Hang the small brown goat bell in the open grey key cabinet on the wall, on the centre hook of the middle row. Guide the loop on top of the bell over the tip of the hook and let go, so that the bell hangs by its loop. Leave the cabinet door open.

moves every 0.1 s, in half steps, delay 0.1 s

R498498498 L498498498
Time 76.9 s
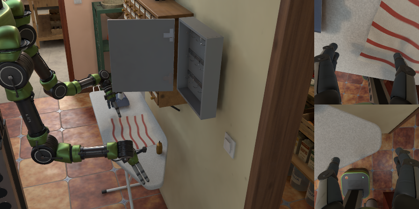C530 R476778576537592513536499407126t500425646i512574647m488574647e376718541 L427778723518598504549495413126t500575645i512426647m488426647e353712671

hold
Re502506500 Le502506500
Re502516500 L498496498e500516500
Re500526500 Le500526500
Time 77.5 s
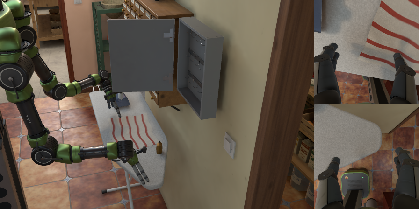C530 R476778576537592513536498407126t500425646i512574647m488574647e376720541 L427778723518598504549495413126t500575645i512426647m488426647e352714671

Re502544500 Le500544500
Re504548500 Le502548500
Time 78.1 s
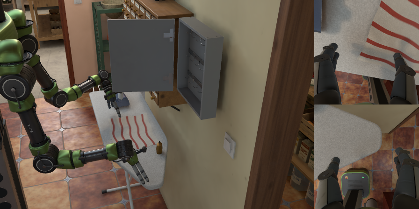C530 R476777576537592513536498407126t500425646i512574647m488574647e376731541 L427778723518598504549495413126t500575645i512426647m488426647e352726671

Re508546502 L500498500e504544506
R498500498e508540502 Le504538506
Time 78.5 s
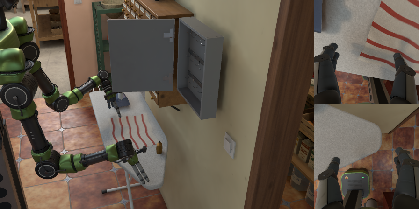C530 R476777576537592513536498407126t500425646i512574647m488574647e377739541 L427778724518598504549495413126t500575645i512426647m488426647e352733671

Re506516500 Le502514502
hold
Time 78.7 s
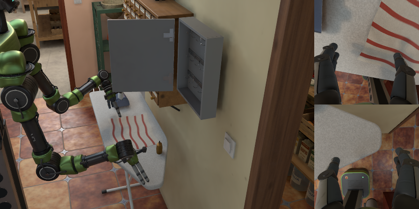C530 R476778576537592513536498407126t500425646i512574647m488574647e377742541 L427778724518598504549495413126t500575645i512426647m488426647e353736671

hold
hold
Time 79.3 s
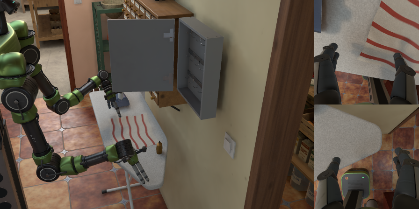C530 R476777577538592513535498406124t500429646i512570647m488570647e377743541 L427778723518598504549495413126t500575645i512426647m488426647e353737671

R484484584503522474500t500511499i500490499m500490499
R480482598503524470500t500511499i500489499m500489499
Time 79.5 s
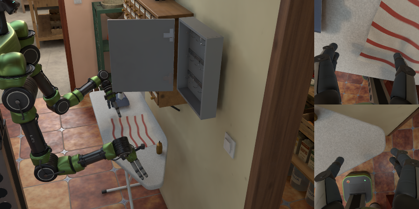C530 R475776583544589511530497405108t500437646i512562647m488562647e374743541 L427778723518598504549495413126t500575645i512426647m488426647e353737671

R480482604505526468500t500511500i500489500m500489500
R482484606505526466500i500494501m500494501
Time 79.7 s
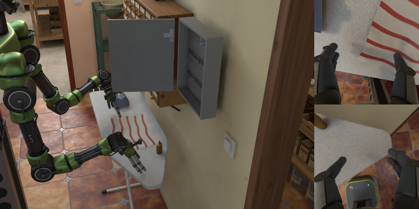C530 R474775591552585507522495403094t500444645i512555646m488555646e370743541 L427778723518598504549495413126t500575645i512426647m488426647e353737671

R487484608505528464500t500503500i500497500m500497500
R489488608505528464500t500508500i500493500m500493500
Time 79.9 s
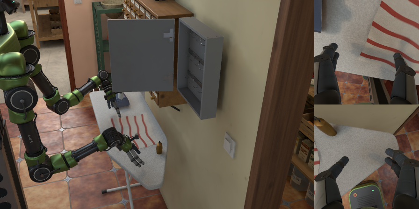C530 R473774600561579504514494401086t500448646i512551647m488551647e367744541 L427778724518598504549495413126t500575645i512426647m488426647e353737671

R491490610505526466500t500518499i500486499m500486499
R495492610505526466500t500499500i500500499m500500499
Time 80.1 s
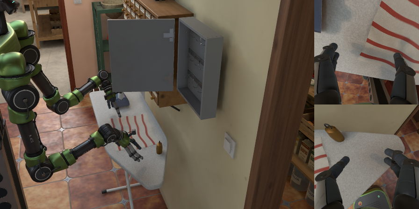C530 R473773609569573499504494400078t500452646i512548647m488548647e366744541 L427778723518598504549495413126t500575645i512426647m488426647e353737671

R499496610505526466500t500494500i500504500m500504500
R504502606505524466500i500507500m500507500
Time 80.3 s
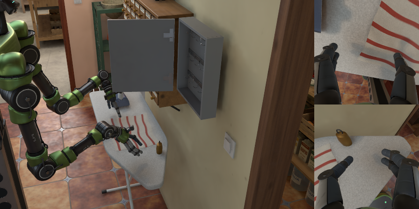C530 R473772621576564492494495400076t500453646i512546646m488546646e369743545 L427778724518598504549495413126t500575645i512426647m488426647e353737671

R510508596505522470500
R512510576503516476500
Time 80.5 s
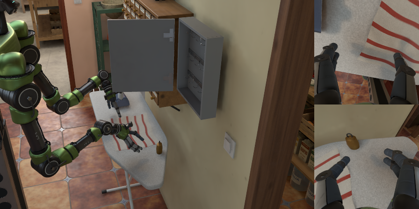C530 R473772627580559489488497401081t500450646i512548646m488548646e371743548 L427778724518598504549495413126t500575645i512426647m488426647e353737671

R513510554504512482500
R509508530
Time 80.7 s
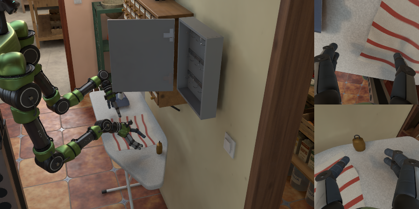C530 R474773634583553485483499401082t500450646i512549646m488549646e374742553 L427778724518598504549495413126t500575645i512426647m488426647e353737671

R506506512502504494500
hold
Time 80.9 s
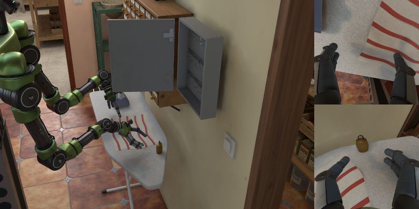C530 R475774637585551484481500402082t500450646i512549646m488549646e376741557 L427778724518598504549495413126t500575645i512426647m488426647e353737671

R500500498
hold
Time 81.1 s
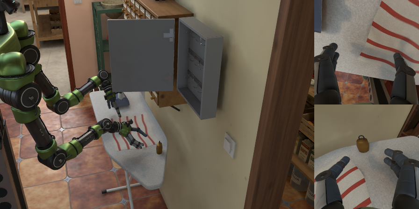C530 R476774637585550483481500402082t500450646i512549646m488549646e376741557 L427778724518598504549495413126t500575645i512426647m488426647e353737671

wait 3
R498496496
R498496494
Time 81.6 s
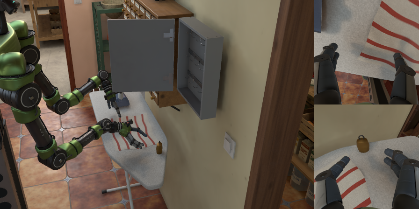C530 R476774637585550483481500402082t500450646i512549646m488549646e376741557 L427778724518598504549495413126t500575645i512426647m488426647e353737671

hold
hold
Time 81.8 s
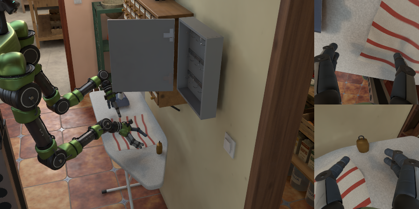C530 R476774637585550483481500402082t500450646i512549646m488549646e376741557 L427778724518598504549495413126t500575645i512426647m488426647e353737671

hold
R514508500
R532518501t500504500i500495500m500495500
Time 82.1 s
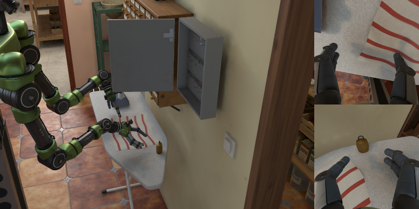C530 R476774637585550483481500402082t500450646i512549646m488549646e376741557 L427778724518598504549495413126t500575645i512426647m488426647e353737671

R554530505t500505500i500494500m500494500
R568536504500498500500t500505500
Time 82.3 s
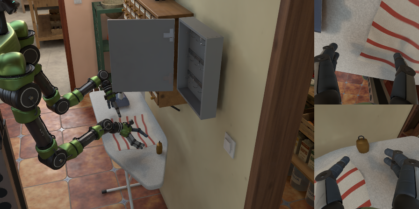C530 R478775637585550483481500402081t500450646i512548646m488548646e377741558 L427778724518598504549495413126t500575645i512426647m488426647e353737671

R568538500t500502500i500498500m500498500
R562536497t500506500i500495500m500495500
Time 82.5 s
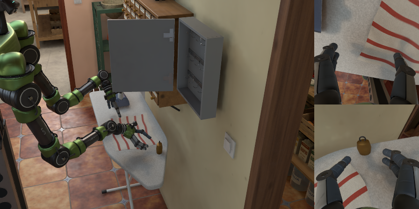C530 R483778638585550483481500402073t500454646i512544646m488544646e380740561 L427778724518598504549495413126t500575645i512426647m488426647e353737671

R554530493t500502500i500498500m500498500
R548526491i500500501m500500501
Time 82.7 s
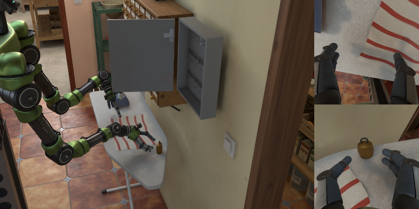C530 R489782638585550484481500402070t500456646i512543646m488543646e384738563 L427778724518598504549495413126t500575645i512426647m488426647e353737671

R540522491t500498500i500501500m500501500
R532518491i500501500m500501500
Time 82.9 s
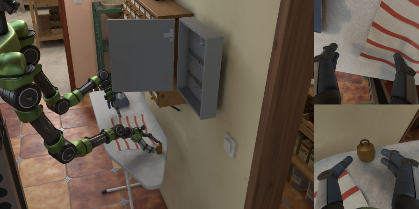C530 R493784637585550484481500402068t500457646i512542647m488542647e387737565 L427778724518598504549495413126t500575645i512426647m488426647e353737671

R518512494t500499500
hold
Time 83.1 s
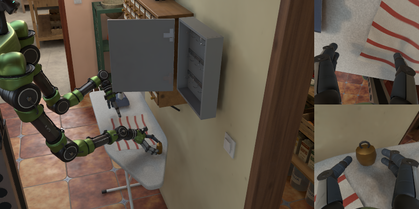C530 R496786636585550484481500402069t500456646i512543647m488543647e389736566 L427778724518598504549495413126t500575645i512426647m488426647e353737671

hold
Rt500504500i500496500m500496500
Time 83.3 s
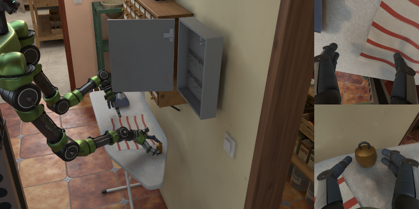C530 R498787636585550484481500402070t500456646i512543647m488543647e390736567 L427778724518598504549495413126t500575645i512426647m488426647e353737671

Rt500505500i500495500m500495500
Rt500505500i500495500m500495500
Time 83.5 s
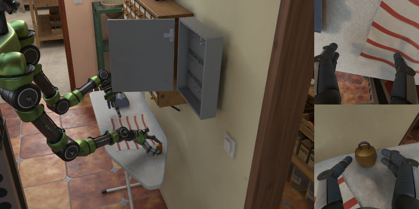C530 R498787636585550484481500402066t500458646i512541647m488541647e390736567 L427778724518598504549495413126t500575645i512426647m488426647e353737671

Rt500505500i500495500m500495500
Rt500505500i500495500m500495500
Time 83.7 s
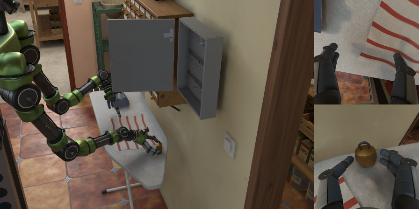C530 R498787636585550484481500402061t500461646i512538647m488538647e390736567 L427778724518598504549495413126t500575645i512426647m488426647e353737671

Rt500505500i500495500m500495500
Rt500505500i500495500m500495500
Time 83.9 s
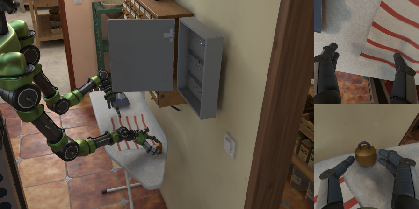C530 R498787636585550484481500402055t500464646i512535647m488535647e390736567 L427778724518598504549495413126t500575645i512426647m488426647e353737671

Rt500505500i500495500m500495500
Rt500505500i500495500m500495500
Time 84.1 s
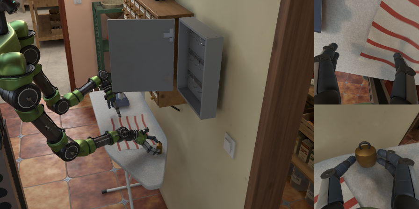C530 R498787636585550484481500402049t500466646i512533647m488533647e390736567 L427778724518598504549495413126t500575645i512426647m488426647e353737671

Rt500501500i500495500m500495500
Rt500504499i500498499m500498499
Rt500508498i500496499m500496499
Rt500512497i500494498m500494498
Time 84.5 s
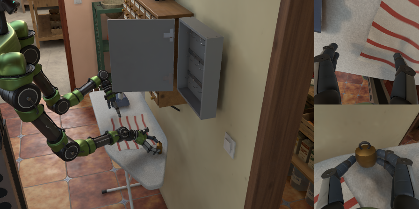C530 R498787636585550484481500402046t500467646i512531647m488531647e390736567 L427778724518598504549495413126t500575645i512426647m488426647e353737671

Ri500493499m500493499
Ri500492499m500492499
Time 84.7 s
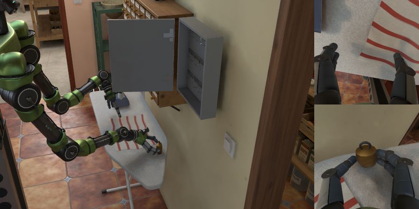C530 R498787636585550484481500402045t500469645i512531646m488531646e390736567 L427778724518598504549495413126t500575645i512426647m488426647e353737671

hold
hold
R498476496
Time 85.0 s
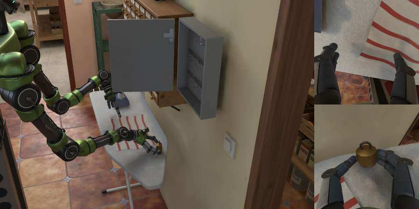C530 R498787636585550484481500402045t500469645i512531647m488531647e390736567 L427778724518598504549495413126t500575645i512426647m488426647e353737671

R496450494
R496416484500498502500
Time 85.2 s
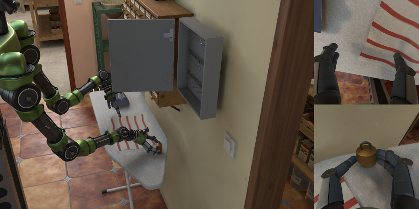C530 R498786636585550484481500402045t500469645i512531647m488531647e389736567 L427778724518598504549495413126t500575645i512426647m488426647e353737671

R495392474500494502500
R499382454498488504500
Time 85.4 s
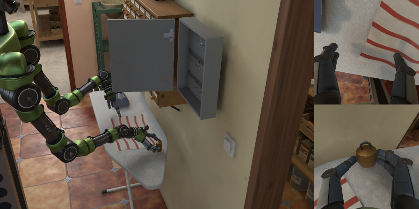C530 R497778635585551484482500402045t500469645i512531647m488531647e387738563 L427778724518598504549495413126t500575645i512426647m488426647e353737671

R505380438498484506500
R508384424498480508500
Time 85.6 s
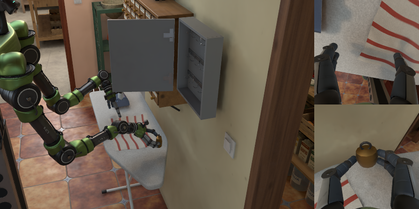C530 R497768631585552487485499401045t500469645i512531647m488531647e385739559 L427778724518598504549495413126t500575645i512426647m488426647e353737671

R510386420500478508500
R510386418500476508500
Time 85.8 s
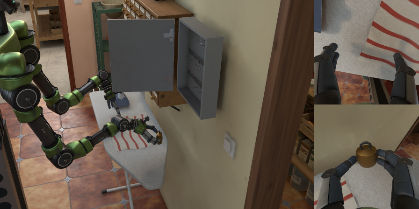C530 R498761627584553490489499401045t500469645i512531647m488531647e384740557 L427778724518598504549495413126t500575645i512426647m488426647e353737671

R510388416500476508500
R512386418498476506500
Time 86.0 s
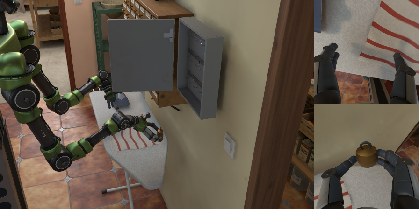C530 R499752620583556496496499400045t500469645i512531647m488531647e384740554 L427778724518598504549495413126t500575645i512426647m488426647e353737671

R514384420498478506500
R516380426498480506500
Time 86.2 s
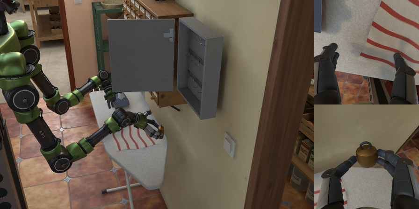C530 R500740612582558503505498400045t500469645i512531647m488531647e387740552 L427778724518598504549495413126t500575645i512426647m488426647e353737671

R516378430498482508500
R519376438498484508500
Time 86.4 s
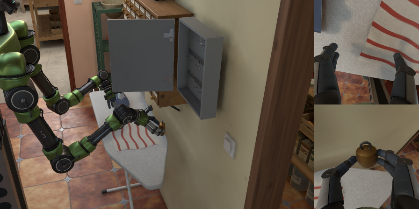C530 R501732607581559507510498400045t500469645i512531647m488531647e389739552 L427778724518598504549495413126t500575645i512426647m488426647e353737671

R519374442500484506500
R521372450500486506500
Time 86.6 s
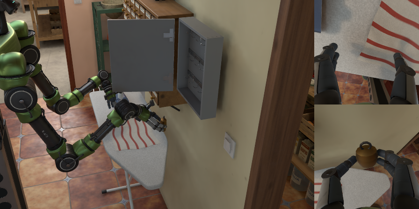C530 R503720601578561512516498401045t500469645i512531647m488531647e399736552 L427778724518598504549495413126t500575645i512426647m488426647e353737671

R523370453500488506500
R525368461498488504500
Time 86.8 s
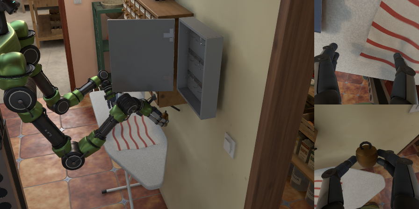C530 R505712598577562514519499402045t500469645i512531647m488531647e403734552 L427778724518598504549495413126t500575645i512426647m488426647e353737671

R525368467498490504500
R527368473498492504500
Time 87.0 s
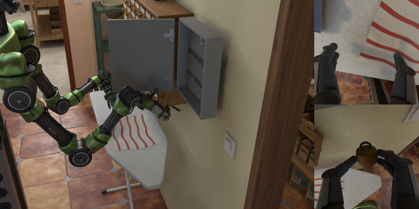C530 R507701594576563517523499403045t500469645i512531647m488531647e412729552 L427778723518598504549495413126t500575645i512426647m488426647e353737671

R527366477500492504500
R530368481500492504500
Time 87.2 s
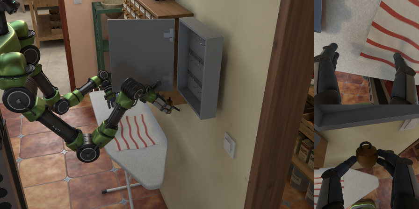C530 R509690592574564519526498403045t500469645i512531647m488531647e422723553 L427778723518598504549495413126t500575645i512426647m488426647e353737671

R534372483500494504500
R540378489498494506500
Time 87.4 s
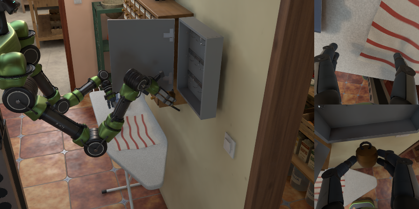C530 R512679591573565520528499404045t500469645i512531647m488531647e430715553 L427778723518598504549495413126t500575645i512426647m488426647e353737671

R546386495498496506500
R552396503498496508500
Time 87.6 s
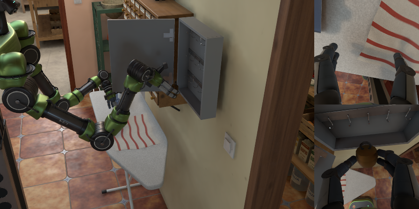C530 R515669590572566521530499404045t500469645i512531647m488531647e438706553 L427778723518598504549495413126t500575645i512426647m488426647e353737671

R556408507498498510500
R548428509498498508500
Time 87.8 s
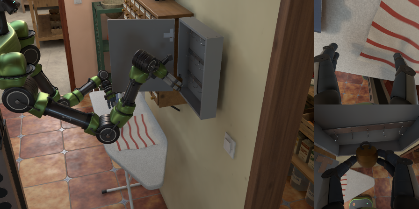C530 R521658590569569522531499405045t500469645i512531647m488531647e447692554 L427778723518598504549495413126t500575645i512426647m488426647e353737671

R538450509498500506500
R522470505498500504500
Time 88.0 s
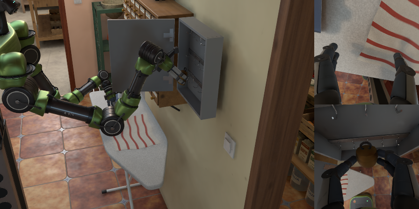C530 R525653591567571522531499405045t500469645i512531647m488531647e449687554 L427778723518598504549495413126t500575645i512426647m488426647e353737671

R512482504
hold
